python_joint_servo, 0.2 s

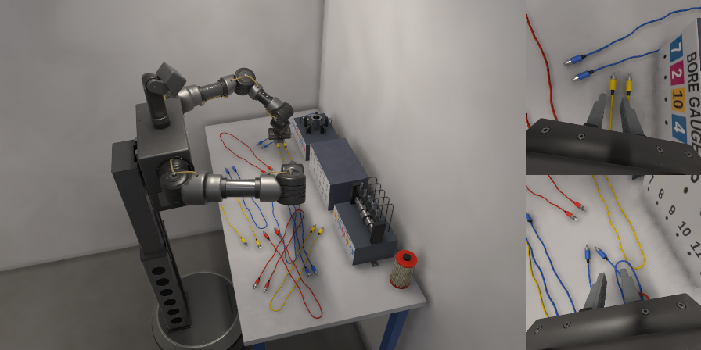R joints 92 21 -120 100 -28 -4 -91, 528 -25 95, 12 53 -84, 98 -22 0, 25. L joints 91 22 -123 77 -78 -11 46, 592 362 74, 9 46 -89, 98 -19 0, 26. Torso joints 939. Base. Camera 145 -1315 1413, 15 73 -67, 97 -24 -4
right.servo_j([1.599, 0.361, -2.101, 1.750, -0.484, -0.063, -1.595])
right.gripper.move(0.025)
left.servo_j([1.590, 0.383, -2.153, 1.337, -1.357, -0.196, 0.805])
left.gripper.move(0.026)
torso.move(0.939)
base.move(0.000, 0.000, 0.000)

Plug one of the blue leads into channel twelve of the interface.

right.servo_j([1.597, 0.293, -2.122, 1.649, -0.492, 0.072, -1.730])
left.servo_j([1.556, 0.357, -2.142, 1.220, -1.370, -0.146, 0.840])
